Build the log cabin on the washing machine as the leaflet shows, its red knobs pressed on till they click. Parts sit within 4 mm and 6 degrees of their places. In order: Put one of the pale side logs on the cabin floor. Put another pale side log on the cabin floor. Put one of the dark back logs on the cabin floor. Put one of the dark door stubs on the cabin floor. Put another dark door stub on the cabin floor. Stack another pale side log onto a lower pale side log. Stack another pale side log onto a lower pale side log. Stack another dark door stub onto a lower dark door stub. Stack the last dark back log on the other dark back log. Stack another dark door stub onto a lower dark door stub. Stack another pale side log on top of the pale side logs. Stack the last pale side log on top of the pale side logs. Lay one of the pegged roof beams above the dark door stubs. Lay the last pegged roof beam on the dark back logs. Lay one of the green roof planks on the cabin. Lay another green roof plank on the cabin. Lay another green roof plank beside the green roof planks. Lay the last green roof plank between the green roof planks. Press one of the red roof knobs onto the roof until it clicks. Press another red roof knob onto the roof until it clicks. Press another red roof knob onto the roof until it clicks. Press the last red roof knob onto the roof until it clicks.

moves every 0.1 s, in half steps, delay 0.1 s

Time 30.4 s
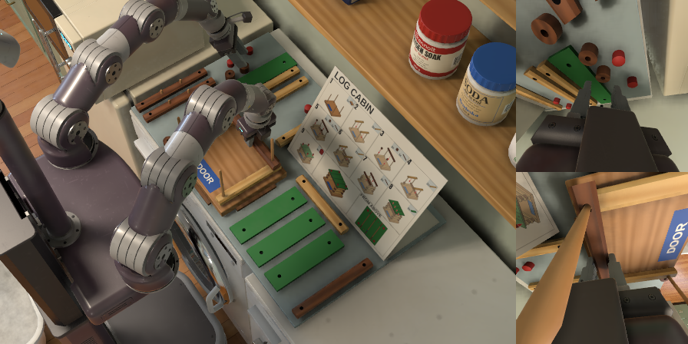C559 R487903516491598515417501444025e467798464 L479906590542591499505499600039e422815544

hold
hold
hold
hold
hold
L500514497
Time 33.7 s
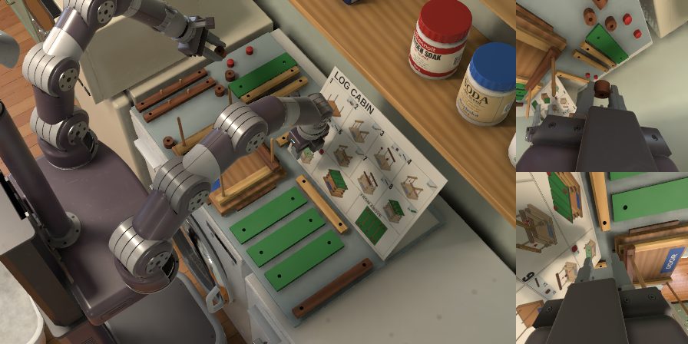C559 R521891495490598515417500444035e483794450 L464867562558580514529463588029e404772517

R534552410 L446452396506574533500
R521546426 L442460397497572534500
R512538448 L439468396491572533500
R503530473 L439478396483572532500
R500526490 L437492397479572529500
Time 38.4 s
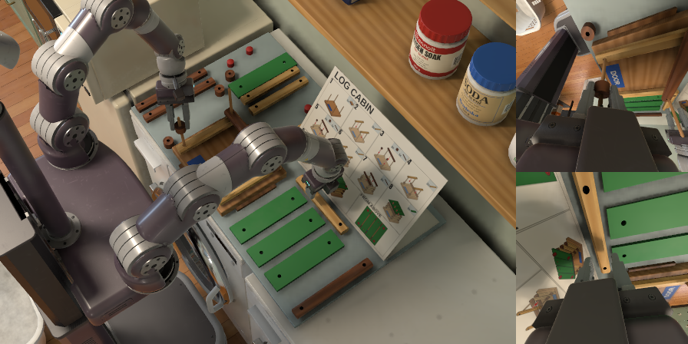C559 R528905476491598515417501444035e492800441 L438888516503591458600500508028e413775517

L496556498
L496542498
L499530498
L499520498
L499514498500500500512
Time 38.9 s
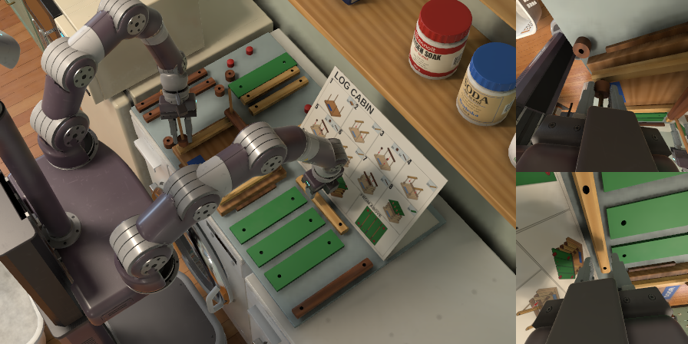C559 R528905476491598515417501444035e492800441 L438903516504591459600500508028e418786522

L499508498
hold
L497498500
hold
hold
L499482498
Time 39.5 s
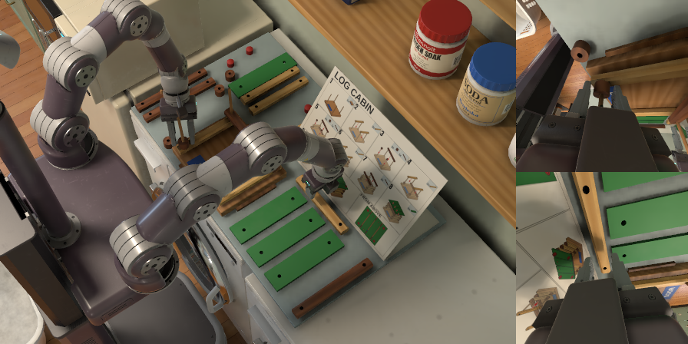C559 R528905476491598515417501444035e492800441 L438905516504591459600500508040e419787523

L500464500
L497454507
R499498498 L493456517500496500500
L481474545500484500500
L470494568500474500500
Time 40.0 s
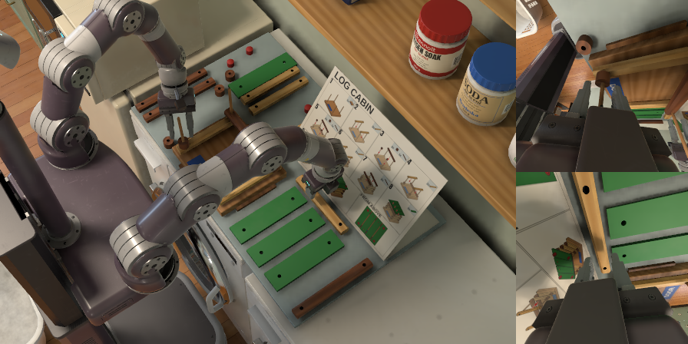C559 R528905476491598515417501444035e492800441 L437897517504591459600499509040e416781521

L456520553500472500500
L452536522501474502500
L455540488501480502500
L466534473501486502500
L481530477
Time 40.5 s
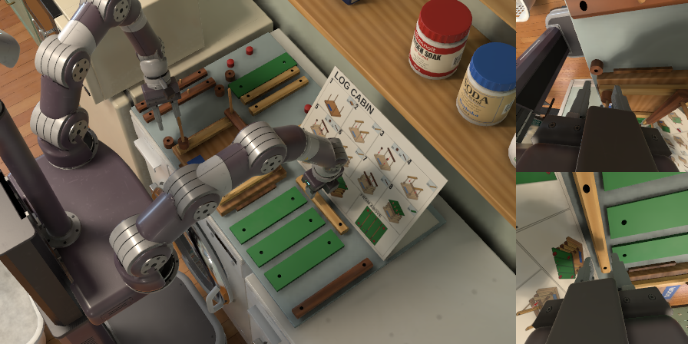C559 R528905477491598515417501444035e492800441 L427902527513591460595500531040e407784529

L492526489500498500500
L499516498
hold
L499498498
hold
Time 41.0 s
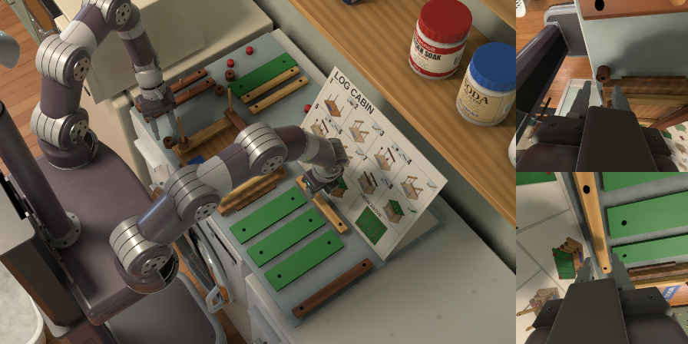C559 R528905477491598515417501444035e492800441 L425907524514591461594500533040e407788531

hold
hold
L502514499
L502528499
L499536498
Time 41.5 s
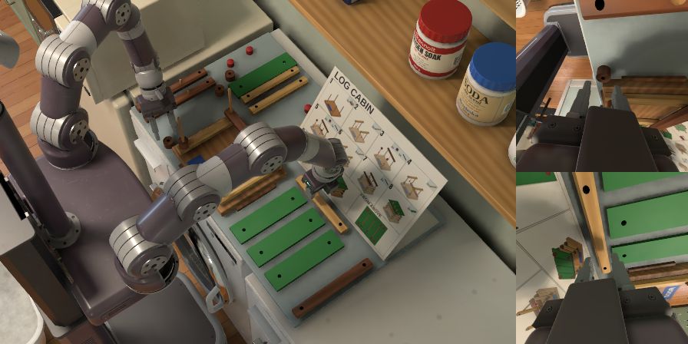C559 R528905476491598515417501444035e492800441 L425908524514591461594500533040e408789531

L497534500
L498528497
L498520497
L499510498
hold
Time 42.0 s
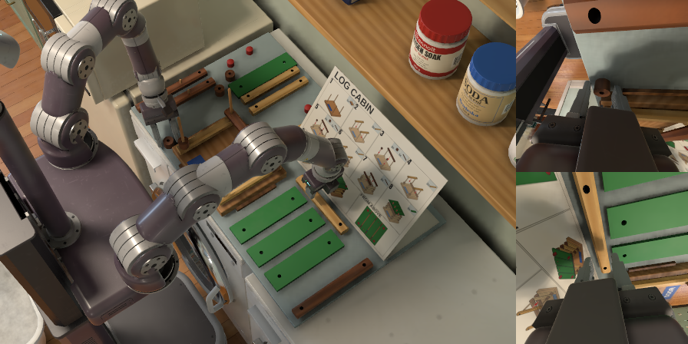C559 R528905477491598515417501444035e492800441 L425916524514591461594500533040e409797534

hold
L499498498500500500460
hold
hold
hold
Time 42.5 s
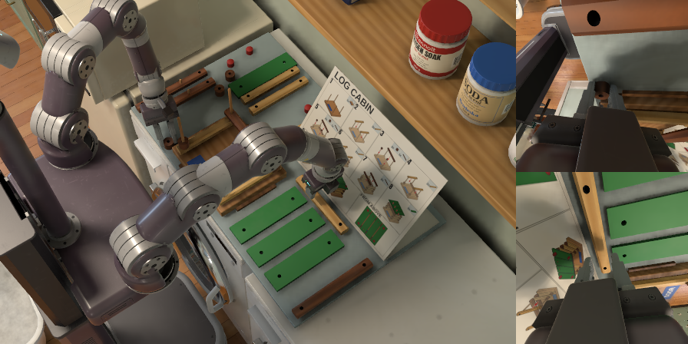C559 R528905476491598515417501444035e492800441 L425917524514591461594500533027e410797534

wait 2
L499480498
L498458501502500499500
L498428501505500497500
L500404500507500493500
L503384500512500486500
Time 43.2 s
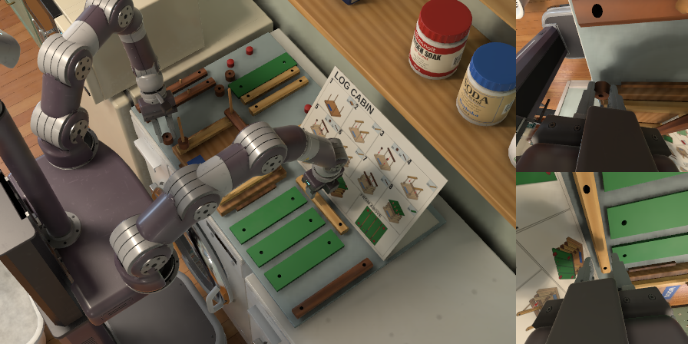C559 R528905477491598515417501444035e492800441 L425909524515591462594498534027e407789531

L504374502516500481500
L504370502519500479500
L504368502519502479500
L508370501518502480500
L512374496515504482500
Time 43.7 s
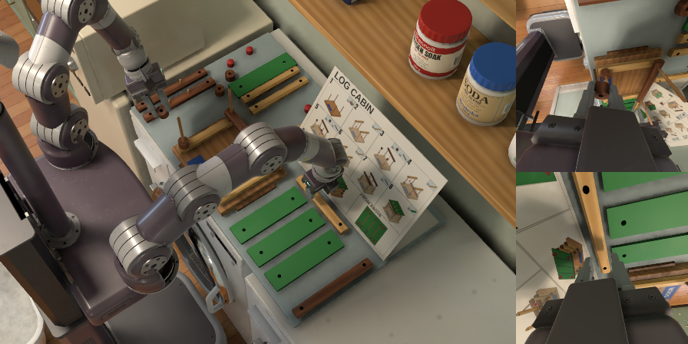C559 R528905476491598515417501444035e492800441 L426877525530593477592478532027e393764509

L524398475510508486500
L538426453505514489500
L560460429497522492500
L575482408492528496500
L581494396488532504500
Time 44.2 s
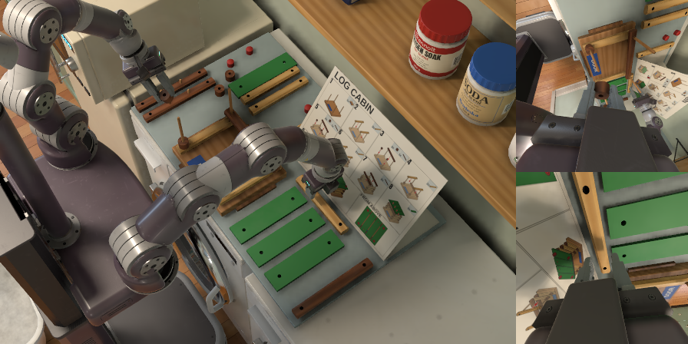C559 R528905476491598515417501444035e492800441 L434855517538591481592466521027e383754489

L579498393486532512500
L576498393487532519500
L574500394487532524500
L571500399490530527500
L565504408491526526500
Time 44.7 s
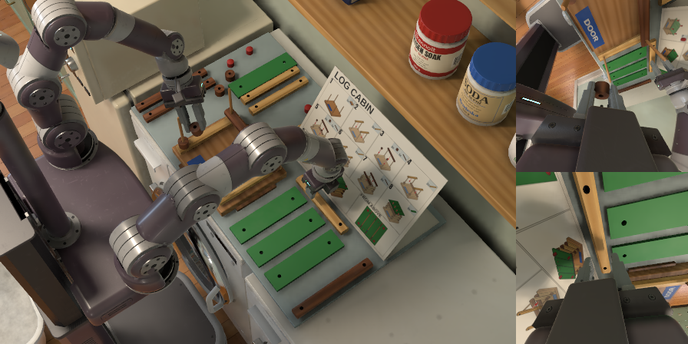C559 R528905476491598515417501444035e492800441 L455854490518592464598480497027e398755490

L548524429493520522500
R497498500 L530544452495514518500
L514558475498506511500
L503562490499502506500
L496552498500500503500
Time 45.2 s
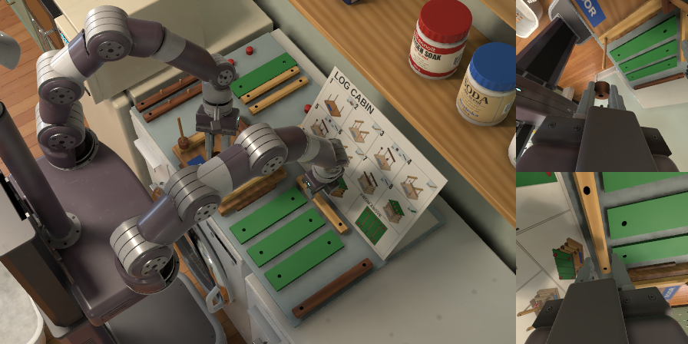C559 R528905476491598515417501444035e492800441 L466862475494591460598498482027e419764488

L497534500
L497516500
hold
hold
hold
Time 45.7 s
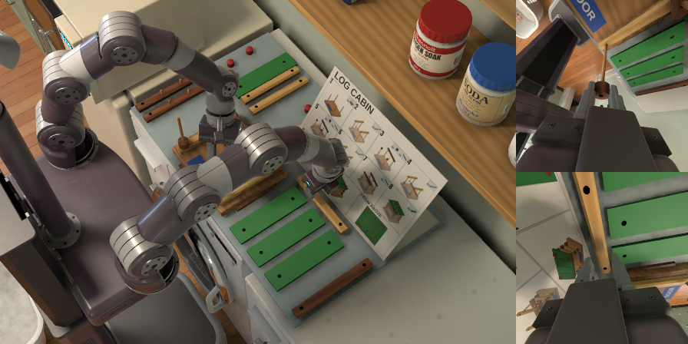C559 R528905476491598515417501444035e492800441 L466870475493591459598500482027e424768489

L498500501
L498504504
L499508506
L498510504
L498510501
L497510500
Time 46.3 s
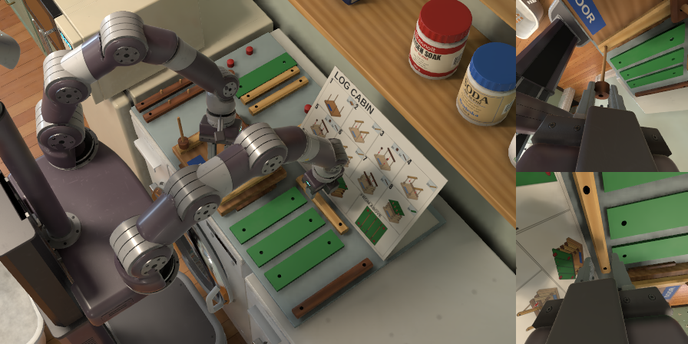C559 R528905476491598515417501444035e492800441 L466872475493591459598500482027e425769490

L497508500
hold
hold
hold
L497512500
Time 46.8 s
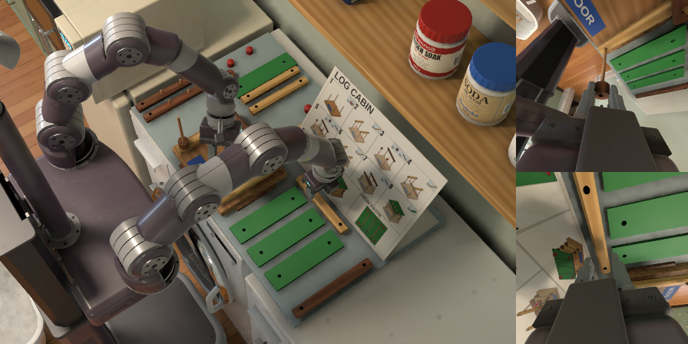C559 R528905476491598515417501444035e492800441 L466874476493591459598500482027e425770490

L497530500
L497556500
L498574501
L497584500
L497582500
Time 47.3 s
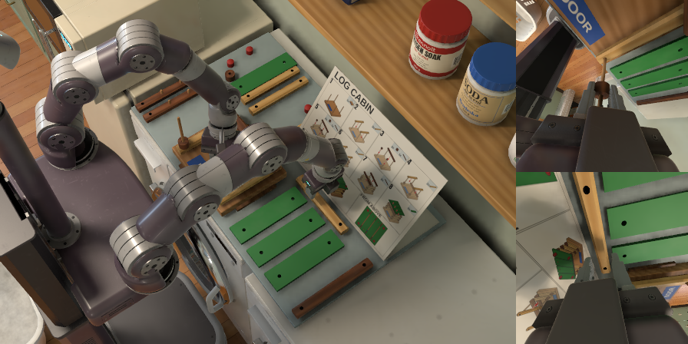C559 R528905476491598515417501444035e492800441 L466887476492591459598500482027e431776491

L497568500
L497554500
L497538500
L496530501
L498520501
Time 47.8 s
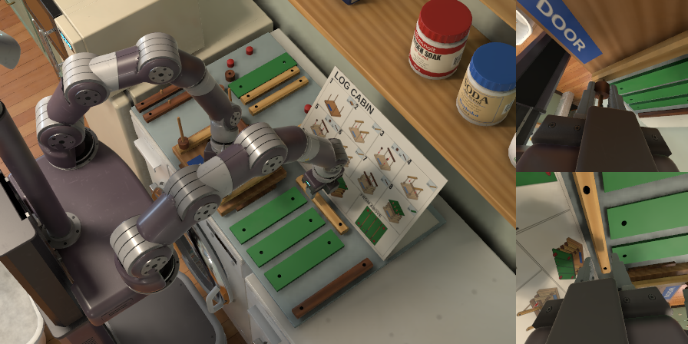C559 R528905476491598515417501444035e492800441 L466902475493591459598500482027e439788492

L498512501500500500513
L498504501
hold
hold
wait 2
L499482498
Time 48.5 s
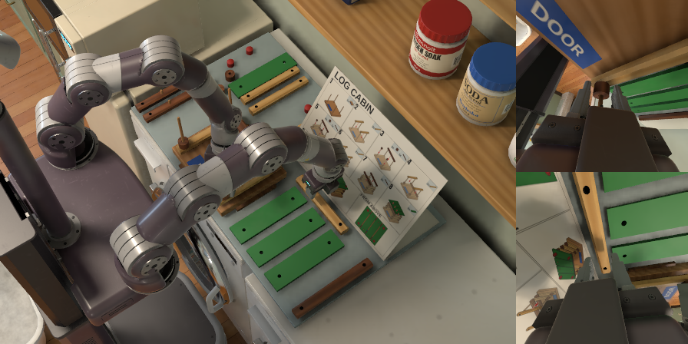C559 R528905476491598515417501444035e492800441 L466905476493591459598500482040e440791493

L498466501
L500458507
L504458517500502500500
L518460546502506496500
L530462577507510493500
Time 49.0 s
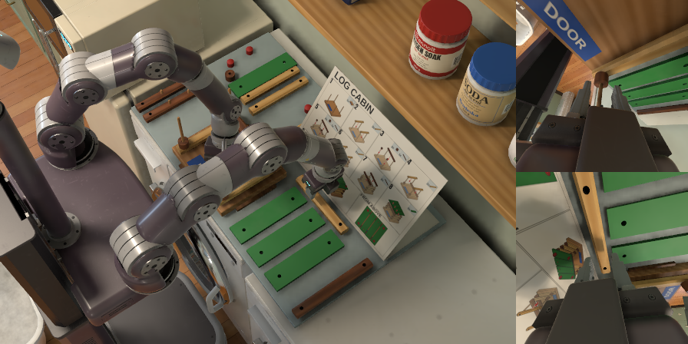C559 R528905476491598515417501444035e492800441 L467896478493591460598499481040e437785493

L537468601512518489500
L541472613516526484497
L544476618519532482500
L546478621523534481496
L546484621525534483500
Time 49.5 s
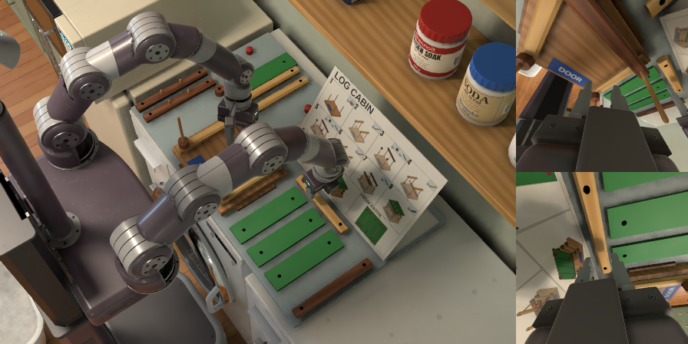C559 R528905476491598515417501444035e492800441 L478889506497596472592491461035e435784503

L546490621526534484500
L548496620525536487500
L548502620525536487500
L546514621525536487500
L544526618526534489500
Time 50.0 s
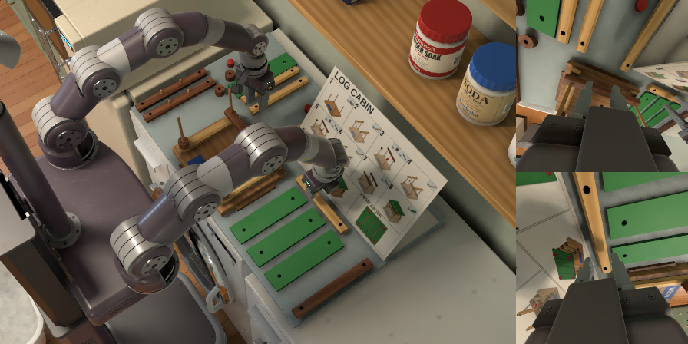C559 R528905476491598515417501444035e492800441 L491887537504600492574492433035e437791512

L539546604523530491500
L534564586520524493500
L522570555514516495500
L510566527508508497500
L503548508
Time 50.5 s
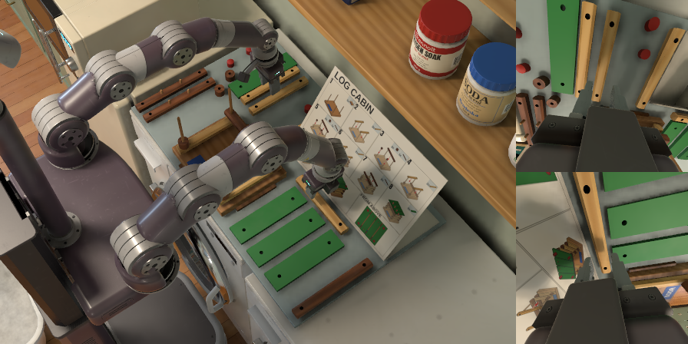C559 R528905477491598515417501444035e492800441 L499901559508599506558500418035e442811522

L499532498
L499516498
hold
hold
hold
L498514497
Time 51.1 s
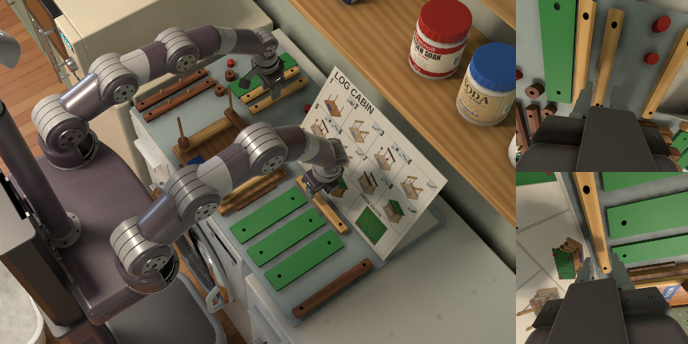C559 R528905476491598515417501444035e492800441 L500907560509599507557500418035e443817522

L497528495500502500500
L495538496
L497534500
L497530500
L499520498
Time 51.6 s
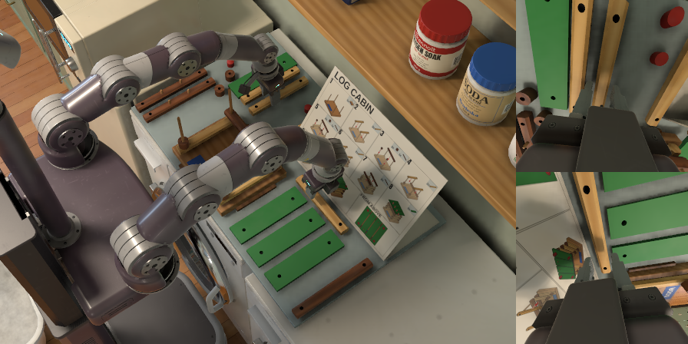C559 R528905477491598515417501444035e492800441 L499914560509599506556500417035e443823523

L499508498
hold
hold
L496498498502500499465
hold
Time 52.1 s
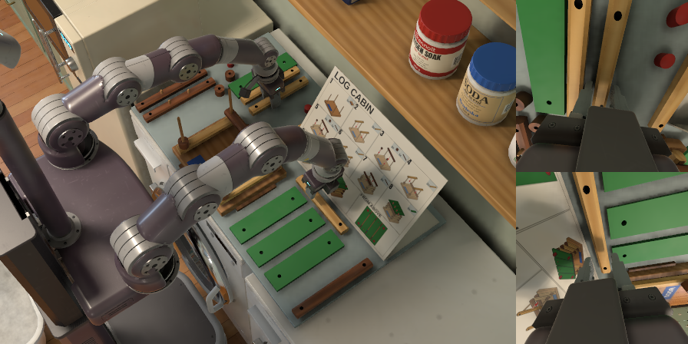C559 R528905476491598515417501444035e492800441 L500917560509599507556500417035e444826523

L496498498500500500500
hold
L499498498
hold
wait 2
L496480498
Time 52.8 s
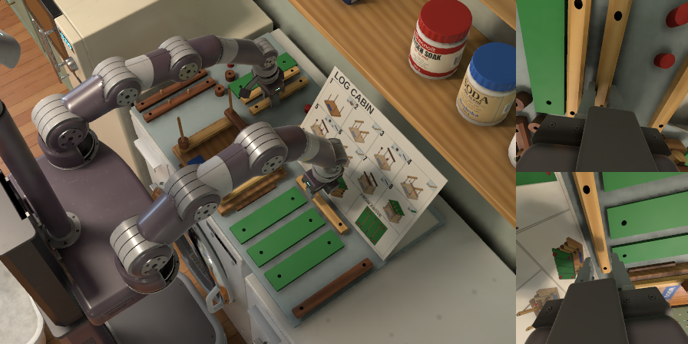C559 R528905477491598515417501444035e492800441 L500917560509599507557501418025e444825523

L496458498
L497426500502500499500
L496402498500500497500
L494380495504500495500
L489372491504500492500
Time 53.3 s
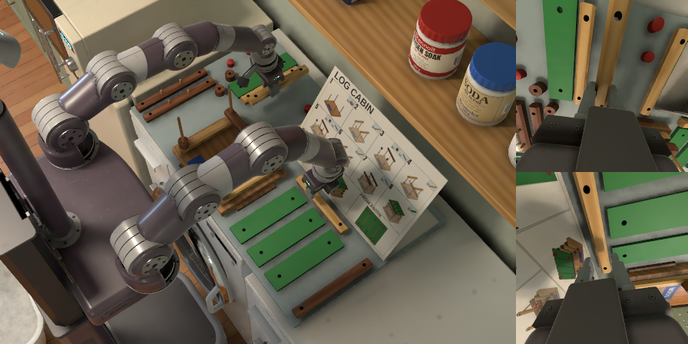C559 R528905477491598515417501444035e492800441 L499901559511599508556500417025e442813522

L482368485504500492500
L473370480504500492500
L468372476505500494500
L464376474504500495500
L456396470
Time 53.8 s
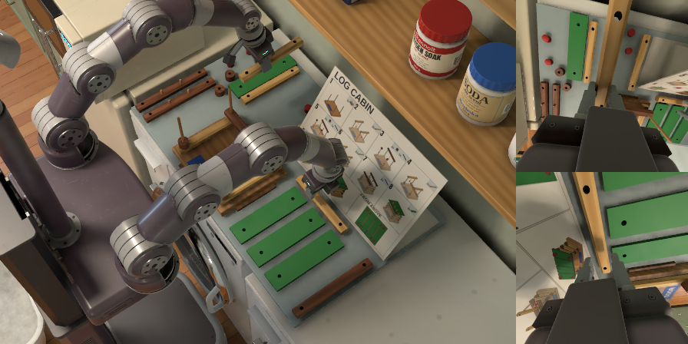C559 R528905476491598515417501444035e492800441 L493868555518597513556500417025e432784515

L445420460
L423452447
L403476432498500504500
L390492421495500506500
L387498420494500509500
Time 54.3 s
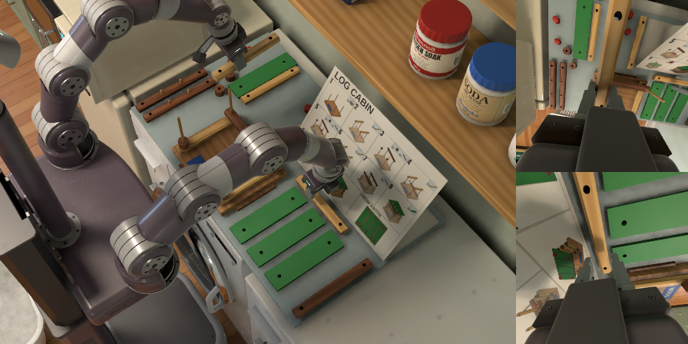C559 R528905477491598515417501444035e492800441 L475854542519597513556500417025e415765504

L393502424492500510500
L400506428494500512500
L421524443494500509500
L446546462496500508500
L472560481496498505500
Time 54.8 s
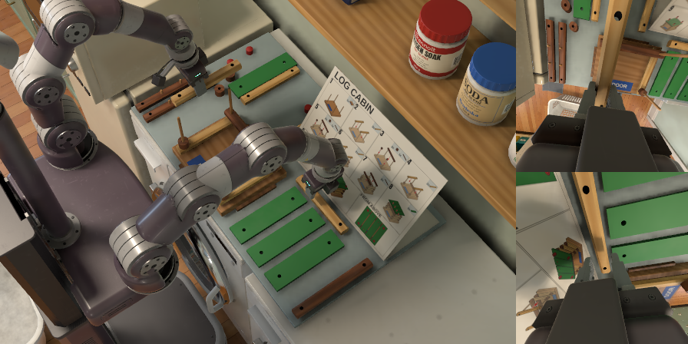C559 R528905476491598515417501444035e492800441 L451858524512599508556500417025e399757493

L490560492498498504500
L496548498498500501500
L496532498
L496514498
L496502498
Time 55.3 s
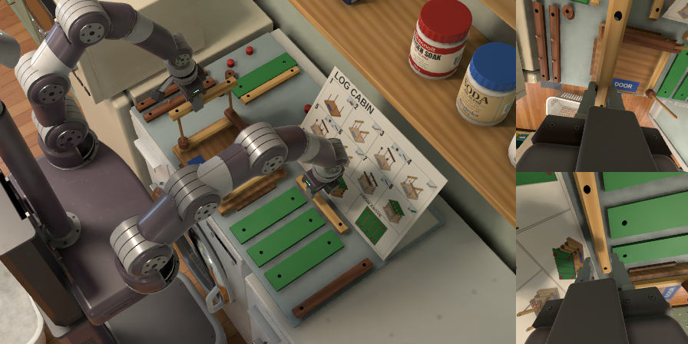C559 R528905477491598515417501444035e492800441 L449871523509599506557500418025e405761496

hold
hold
hold
L500502500
L498508501
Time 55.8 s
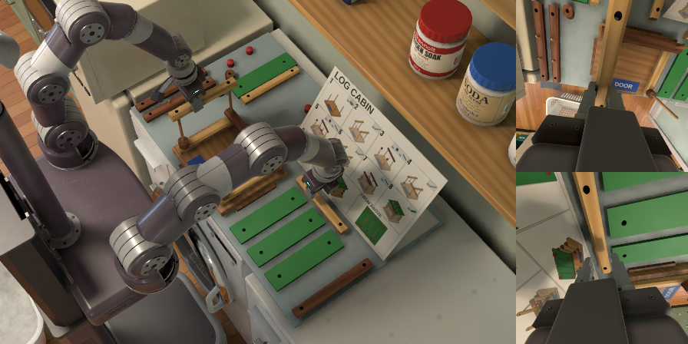C559 R528905477491598515417501444035e492800441 L449871523509599507557500418025e405761496

L498510501
L497510500
L499510498
L499510498
hold
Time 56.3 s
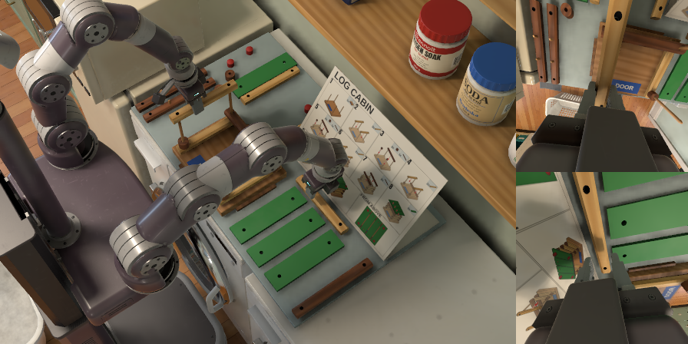C559 R528905476491598515417501444035e492800441 L449874523509599507557500418025e407762497

hold
hold
L497516500
L497536500
L499562498
